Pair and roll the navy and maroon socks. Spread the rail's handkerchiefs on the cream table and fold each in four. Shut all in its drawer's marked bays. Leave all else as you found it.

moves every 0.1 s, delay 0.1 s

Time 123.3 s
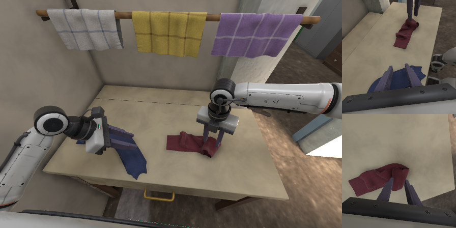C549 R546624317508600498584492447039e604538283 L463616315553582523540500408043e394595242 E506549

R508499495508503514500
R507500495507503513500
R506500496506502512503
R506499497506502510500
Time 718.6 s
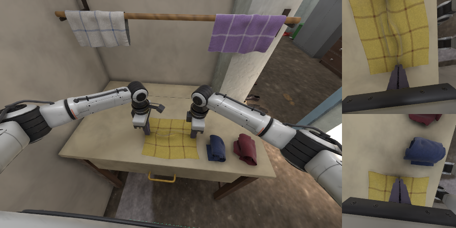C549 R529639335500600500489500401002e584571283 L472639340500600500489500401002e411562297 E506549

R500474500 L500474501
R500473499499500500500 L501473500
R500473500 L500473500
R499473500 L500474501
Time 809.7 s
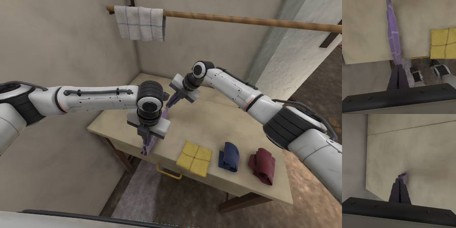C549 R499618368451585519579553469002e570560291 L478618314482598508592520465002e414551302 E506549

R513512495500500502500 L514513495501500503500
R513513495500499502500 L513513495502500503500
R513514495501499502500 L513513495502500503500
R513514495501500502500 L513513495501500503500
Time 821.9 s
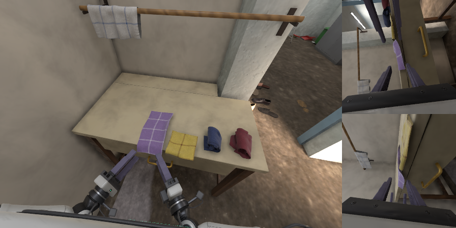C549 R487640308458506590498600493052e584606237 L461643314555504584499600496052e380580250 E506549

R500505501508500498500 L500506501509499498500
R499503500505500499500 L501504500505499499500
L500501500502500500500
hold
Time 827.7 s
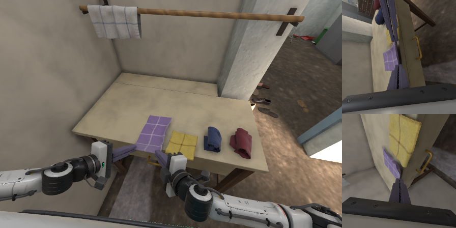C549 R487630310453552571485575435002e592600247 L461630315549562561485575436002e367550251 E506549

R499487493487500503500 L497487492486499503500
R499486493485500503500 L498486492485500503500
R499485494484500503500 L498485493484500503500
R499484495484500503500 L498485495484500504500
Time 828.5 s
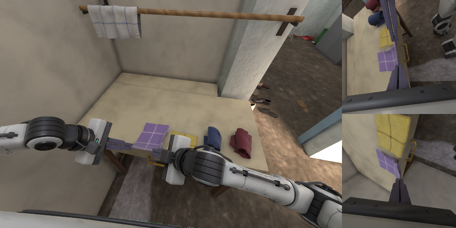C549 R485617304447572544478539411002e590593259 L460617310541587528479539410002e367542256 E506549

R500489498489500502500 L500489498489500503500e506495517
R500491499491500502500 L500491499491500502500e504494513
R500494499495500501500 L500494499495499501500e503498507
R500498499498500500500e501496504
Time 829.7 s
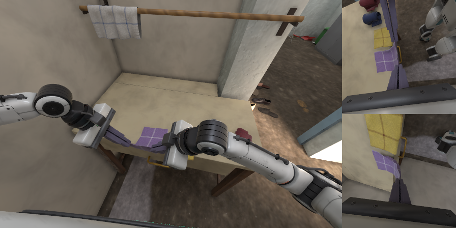C549 R485612305443578527477516404002e590589266 L460612310537593507478516404002e372541266 E506549

R502503512489500502500 L501503510491500502500
R502502512489499503500 L502503511490500502500
R502502513490499503500 L503503512491500502500
R503503515491500502500 L503503513492500502500
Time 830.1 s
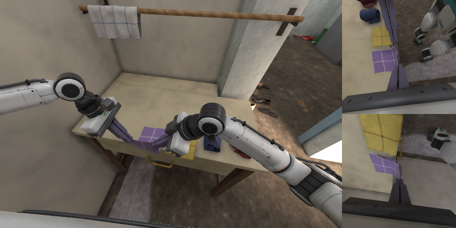C549 R486613310440579514478500402002e589587268 L461613315534594493477501403002e377542275 E506549

R503504516493500501500 L503504515493499502500
R503505517494500501500 L503504516494499502500
R504506517493501502500 L503505516494500502500
R504506517493501502500 L503506516494500502500
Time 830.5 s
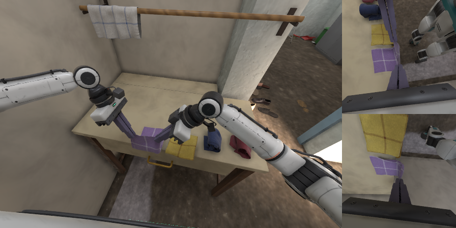C549 R487615317438578504478487403002e587585272 L462615321531593483478489403002e384544284 E506549

R503506517494500501500 L503507516494500501500
R503508517494500501500 L503508516495500501500
R503510517495500501500 L503510515496500501500
R503510517496500501500 L502511515497500501500
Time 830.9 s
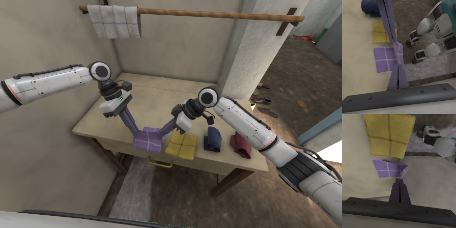C549 R489618324436577496479477405002e583583275 L463617328530592474478480405002e393546291 E506549

R503511516497501501500 L502512514498500501500
R503513515498501500500 L502513513498500501500
R503514514498500500500 L502514513498500501500
R503514513497500501500 L502514512498500501500
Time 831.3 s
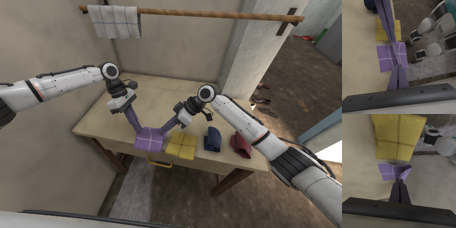C549 R490623331435575492479471407002e579582277 L464623335528591469478475406002e401549296 E506549

R502513512 L502514511
R502513512499501500500 L502513511499500501500
R502513511499500500500 L502512510
R502513510499500500500 L502513509
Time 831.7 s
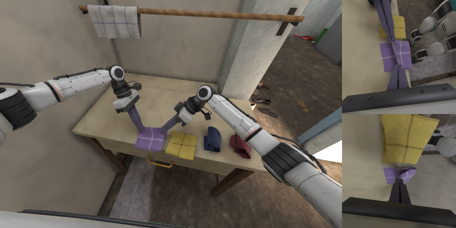C549 R491629337434574489479468408002e574581280 L465629340527590467479472406002e409552300 E506549

R502511508 L501512508500500500500
R502510507 L501511507
R502510506499500500500 L501510506499500500500
R501509505 L501509505
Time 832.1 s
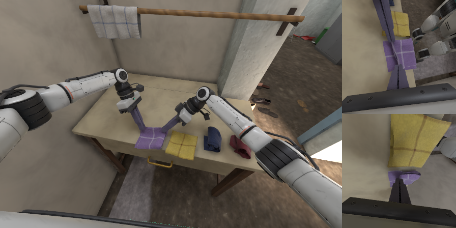C549 R492634341434574488479467408002e570579281 L466634343527590466478471407002e415555301 E506549

R501505503
L500501501
hold
hold
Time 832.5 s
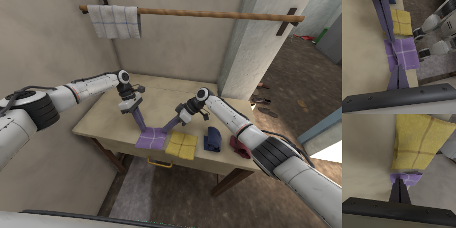C549 R492636342434574488479466408002e568578282 L467636345527590465478471407002e418556302 E506549

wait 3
L499500500
hold
hold
R501502501 L500502501
R501504503499500499500 L500504502500500501500
R502504503 L500505503
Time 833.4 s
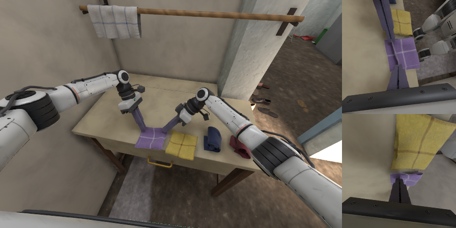C549 R492637342434574488479466408002e567578282 L466637345528590466478471407002e418556302 E506549

R502504503 L500505503
hold
hold
hold
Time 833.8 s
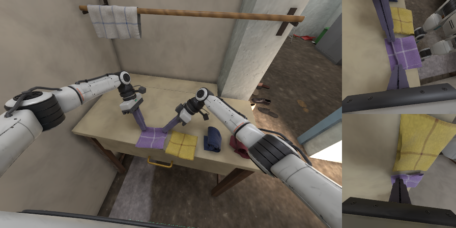C549 R493638343434574487479465408002e565577283 L467638346527590465479471407002e420557303 E506549

hold
R501501500500501500510 L499500501500500500510
R501500500501501500512 L499500501501500500512
R501500501 L499500501
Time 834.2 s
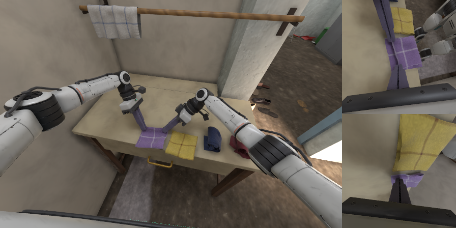C549 R493638343434574488479466409002e566577283 L467638346527590466479471407002e420557303 E506549

R501500501501500499518 L499499501501500500518
R502499502
R501499501501500500500 L501499501
hold
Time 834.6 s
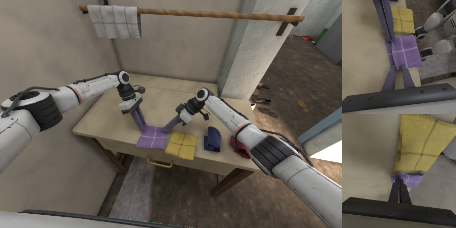C549 R493638344435575489478467408014e567578283 L466638347527590467479472406020e419557302 E506549

hold
hold
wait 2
R500500504502500500500 L502500504502500499500
R501499507503500499500 L503499507504500499500e497495501
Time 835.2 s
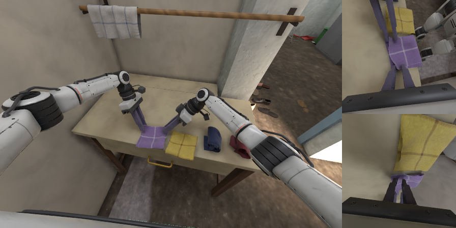C549 R493638344434575489478468408020e567578282 L467638347527590467479473406020e420557302 E506549

R502497509504500499500 L502498509505500499500
R502496510506499499500 L501497511506500499500
R504494511508499498500 L501494512507500498500
R505491512509500498504 L500490512509500498504
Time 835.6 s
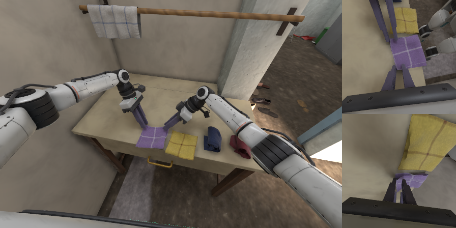C549 R494636348436576495479476405020e567577283 L468637351529592475478481404020e418555302 E506549

R507484511511500498500 L498484513511500497500
R509478509512500497506 L496477513513500497506
R510474506514500497500 L493474511515500497500
R510473502516500497500e530501491 L492473508516500496505
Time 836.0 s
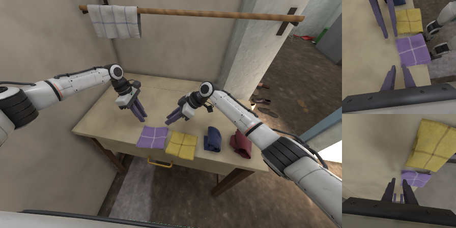C549 R498628353439579509478493403026e574578282 L466629357533594492477499403026e408551300 E506549

R511473499516500497500 L490473505515500496500
R512473498515500497504 L489473503515500496500
R511476497513500497500 L489476502513500497500
R509480497511500498500 L490480501510500497500
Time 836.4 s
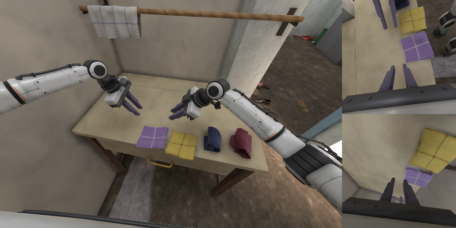C549 R503617352443578528478518404030e587578277 L462617359538591514478524405028e393547291 E506549

R506489499506500499500 L494488500506500498500
R502496500
hold
R500500500
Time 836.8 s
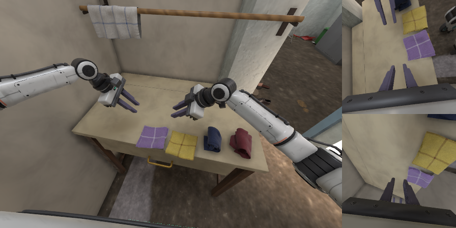C549 R505612352445576534478526406030e592578275 L460613359540589521479531407028e386545286 E506549

L500500500
hold
B502500495
B505500481
B509500464
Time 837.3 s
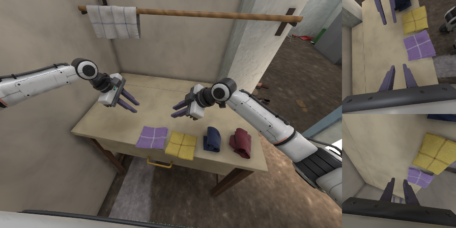C549 R505612352445576534478526406030e591578275 L460613359540589521479531407028e386545285 E506549

L502501501 B511499455
B511499459
R501500500 B507500474
B506500492
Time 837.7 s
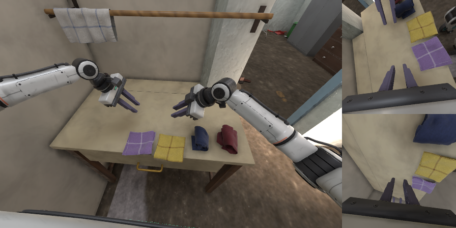C549 R505613352444576534478526406030e591578275 L460613359540589521479531407028e386545284 E506549

R498499499 L497499499 B515500507
R498500500 B530501515
B541501518
B542501518
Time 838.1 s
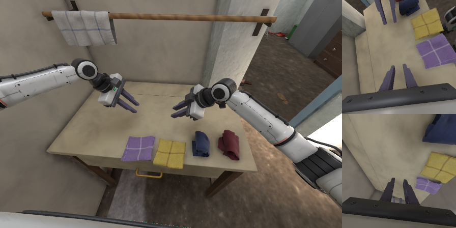C549 R505612352445576534478526406030e592578272 L459613359540589521479531407028e387545285 E506549

B532500514
B516500507
B505500509
B504500524
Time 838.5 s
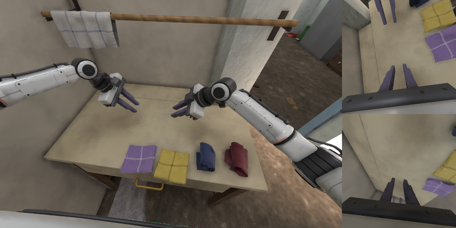C549 R505613352445576533478525406030e592578274 L460613359540589521479531407028e387545286 E506549

R499500500 L499500499 B508500541
L498501501 B512501552
R499501501500499500500 B514501555
B512501550
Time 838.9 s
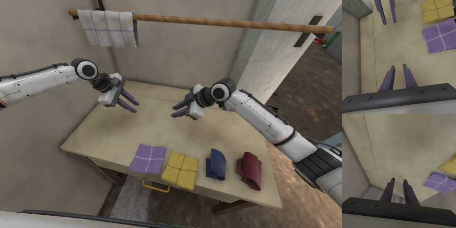C549 R505613352444576534478526406030e593578272 L459613359540589521479531407028e388545287 E506549

B509500536
B504500517
R502499499500501500500 L502500500
hold
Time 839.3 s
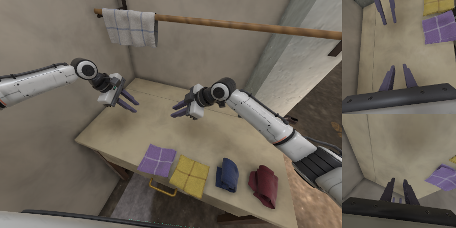C549 R505613352444576533479526406030e591578275 L459613359540589521479531407028e387545286 E506549

hold
hold
L500500500
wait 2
R499498501503501499500 L498498502504499501503
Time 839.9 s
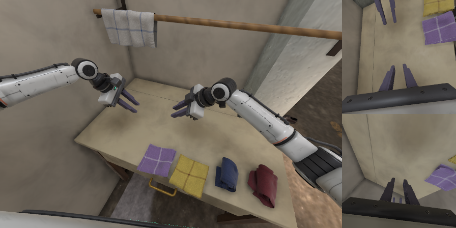C549 R505612352445576534478526406030e592578275 L460613359540589521479531407028e387545286 E506549

R497495501507501498504 L495495504507498502505
R496493501509501497500 L494493505509498502500
R496492502510502497506 L493492507511498502508
R496492502511502497500 L493492507512497503500
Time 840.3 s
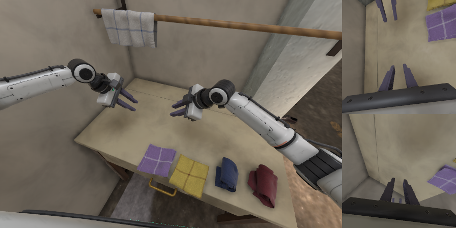C549 R504610352448574543478536410030e592579274 L458610361537587532480541411036e384545284 E506549

R496492502512502496508 L492491507512497503503
R495490504513503496500 L492489508513497503500
R494489504513503496503 L491489509514497503503
R494489504514502496500 L491489509515497504500
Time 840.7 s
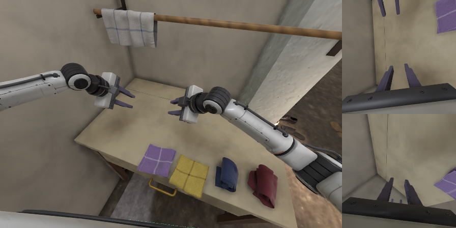C549 R502607353453568556477552418039e592580273 L455607364532582548482555418039e380544279 E506549

R494488505515502496503 L491488510515497504503
R494487506515503496500 L490487510516496504500
R494486506515503495504 L489486511517496504504
R494486506516503495500 L489486511517496504500
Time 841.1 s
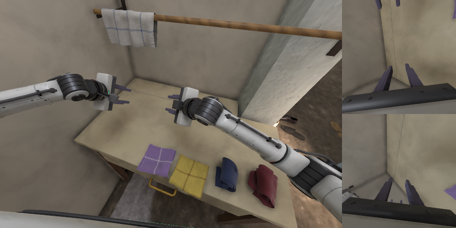C549 R499600356461555573478572434049e589583271 L450601369524568569482573434049e377545275 E506549

R494485507517503495500 L489485511518496503500
R493485508517503495500 L489484511518495501500
R492485508517502494500 L489484512518495498500
R493485509517502493500 L489484513518494496500
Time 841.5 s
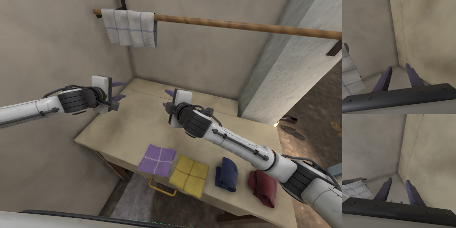C549 R496594359468538587482588455049e585587270 L445594374517548586484588455049e375548271 E506549

R493484510517502494500 L489483515517494495500
R492484510517501494500 L491483515517494495500
R492484511517501493500 L491483515518494495500e506515502
R493485512516501493500 L490484516518494495500e508516504
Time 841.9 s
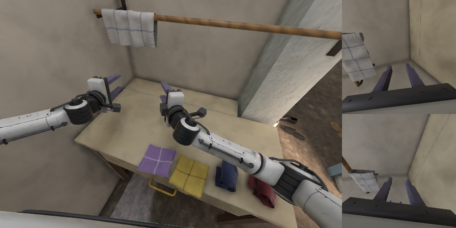C549 R493587363473517595492598480049e579589270 L441587380511523597494597478049e376554269 E506549

R493484512516501494500 L491484516517494495500e510517506
R494484511516501494500 L492484516517494495500e512518508
R494484511516501494500 L493484515517494495500
R495484511516501494500 L494485514516495495500
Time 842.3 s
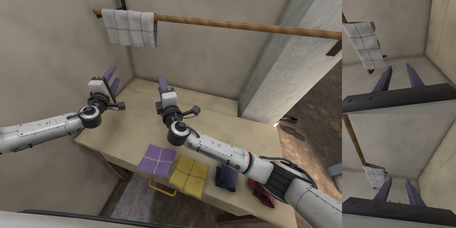C549 R490580369475497597501600504049e575590271 L437580387503496600503600504049e380561271 E506549

R495485510515501494500 L494486513515496495500
R496486510514501495500e493494507 L496486513514497495500
R496486511514500495500 L497487512514498494500
R497487511514499495500 L498488512513498494500
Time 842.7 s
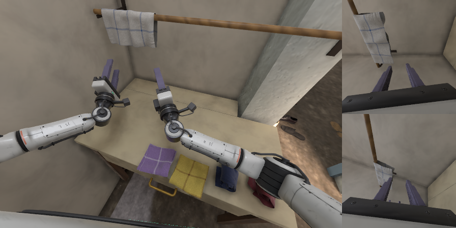C549 R488573373475477594510596526049e571589273 L435574393496474596511596526049e387569275 E506549

R499488511512500495500 L499489512512498495500
R499488510511500495500 L500489512512498495500
R499489510511500496500 L500490511511499495500
R501490510510500497500 L500492510509499496500
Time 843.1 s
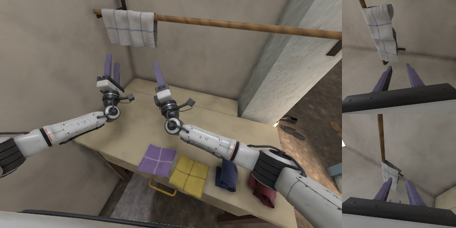C549 R487568378472462588517588544049e568585277 L434569398491457590517588544049e396574281 E506549

R500492508508500497500 L500494508507499497500
R500495504504500498500 L500496504504499498500
hold
R500500500 L500500500
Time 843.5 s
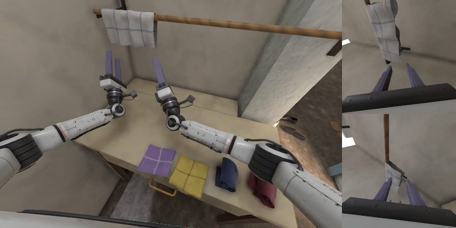C549 R487565381471454584520583552049e565582280 L434566401488449585520583552049e403576285 E506549

hold
R500500501 L500500502500500500500
R498497505501500500500 L498497506501500500500
R496493510502500499497 L497494512502500499497
R495492513503500499500 L496493516503500499500
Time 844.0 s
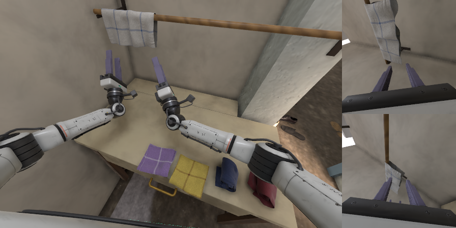C549 R487565382471454584520583553049e565581281 L434566402488449585520582553049e404576286 E506549

R495491515504500498500 L496491518503500499500
R495489516504500498500 L495490518503500498500
R495488516504500499500 L495489518504500498497
R495489515503500499500 L496490517503500499500
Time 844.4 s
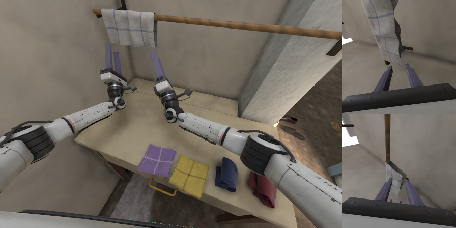C549 R484560388470450581522579557046e558576284 L432562410487445582522579557046e410574291 E506549

R495490514 L497491515502500499500
R496491513501501499497 L497491514
R497492512 L498492513
R497492511500500500500 L498492511
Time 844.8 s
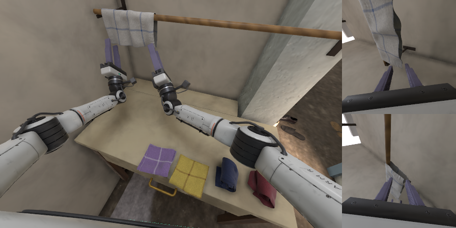C549 R482556394469447579523576560046e550571286 L431558417486442580523577560043e418571296 E506549

R497494509 L499493508
R498495507 L499494506
R499496505 L500496505
R500497503
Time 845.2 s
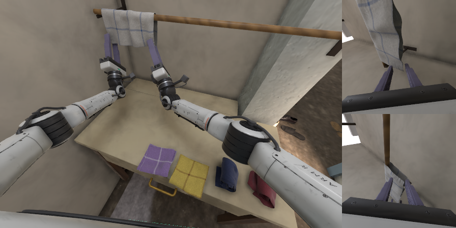C549 R481553398469447579523576560043e545567287 L430555420486442580523577560043e421569298 E506549

hold
hold
hold
hold
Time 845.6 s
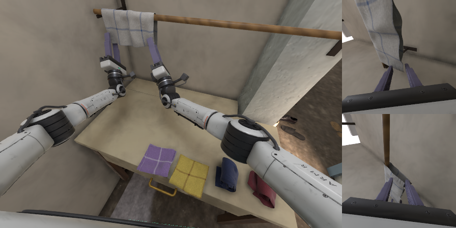C549 R481552399469447579523576560043e544566287 L430554421486442580523577560043e422568298 E506549

hold
R500501500500500500460 L500500500500499500460
R500501500500500500460 L500500500500499500460
R500500500500500500460 L500500500500500500460
hold
R500500500500500500475
